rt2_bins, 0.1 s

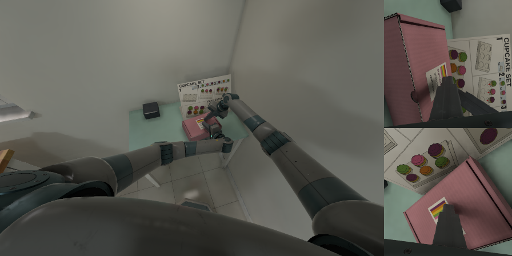R 728 35 104, 8 49 -87, -14 -85 -50, 0. L 676 41 113, 75 54 -37, 31 21 93, 0. Base. Head 11 54. Camera 127 13 825, 57 12 -82, 20 -98 0

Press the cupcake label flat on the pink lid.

0 128 128 124 128 128 128 255 136 134 124 128 128 128 255 128 128 128 128 128
